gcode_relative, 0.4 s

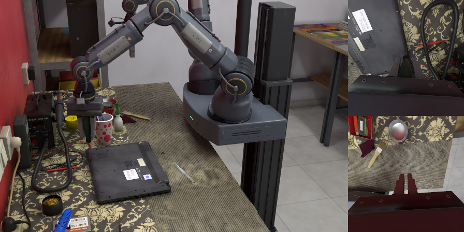R 341 -378 233, 0 0 -100, 0 -100 0, 8. L 574 180 128, 0 0 -100, 97 -25 0, 26. Base. Camera 588 1452 747, -22 -89 -41, -97 23 1

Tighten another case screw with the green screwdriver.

T1 G91 G1 X-0.1 Y-0.4 Z-0.2 A0.0 B0.0 C0.0 S8.8
T2 G91 G1 X-1.7 Y-0.2 Z0.3 A0.3 B-0.3 C47.7 S0.0
